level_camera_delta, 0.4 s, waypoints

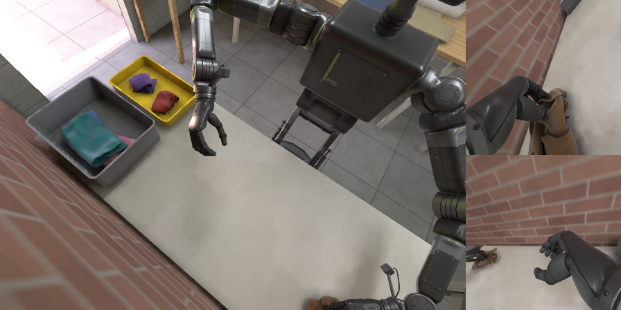R -3 591 303, 54 62 -57, -67 -10 -74, 35, tips 15 22 124, 21 72 125, 4 72 125, -13 73 122, -28 75 109. L 384 825 -148, -35 90 -27, 94 35 -6, 0, tips 16 -45 122, 24 -58 126, 4 -55 124, -12 -51 122, -27 -54 109. Base. Camera 892, 6 90 42, 100 -7 0

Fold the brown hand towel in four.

R500500500500500500499t500500500i500500500m500500500r500501500l500501500 L500482501501500500500t503475487i496520491m500508496r500499500 B500500500
